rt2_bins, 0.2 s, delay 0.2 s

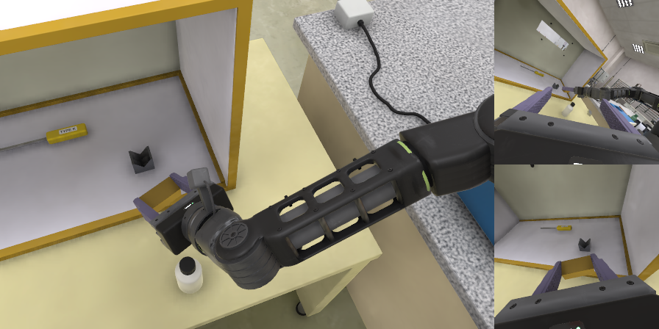R 561 -294 115, 79 -18 -59, -22 -97 0, 64. L 418 87 264, 36 -93 -7, -83 -36 42, 110. Camera 284 -86 771, 25 -45 -86, -82 -57 7

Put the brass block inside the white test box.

0 163 137 116 128 125 142 130 128 128 128 128 128 128 0
